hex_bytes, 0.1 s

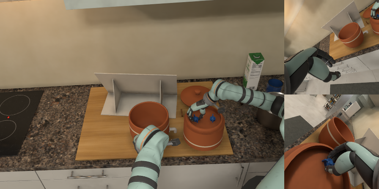R 186 974 915, 0 100 0, -99 0 14, 17, tips 8 25 104, 19 53 105, 4 56 106. L -50 780 582, -1 100 0, 48 0 -88, 25, tips 13 -21 104, 18 -59 106, 3 -58 105. Base. Camera 1127, -5 66 75, 100 7 0

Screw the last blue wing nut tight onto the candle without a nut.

8008008008057FA865F818108057F18008008008097DF7EE800800800800800800B06800800800800800800800800800800800800
